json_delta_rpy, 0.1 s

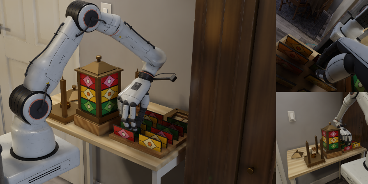R 481 -100 65, -6 -1 -100, -99 -9 6, 10, tips 21 51 177, 33 82 178, 9 82 177, -14 57 94, -30 56 85. Base. Camera -649 -1172 850, 68 63 -38, 69 -73 1

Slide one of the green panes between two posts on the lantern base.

{"arm": {"position": {"x": -0.2, "y": -0.1, "z": -0.3}, "grip": 0.05, "thumb": {"thumb_x": 0.1, "thumb_y": 3.4, "thumb_z": 0.2}, "index": {"index_x": 0.0, "index_y": -2.2, "index_z": -0.1}, "middle": {"middle_x": 0.0, "middle_y": -2.2, "middle_z": -0.1}}}
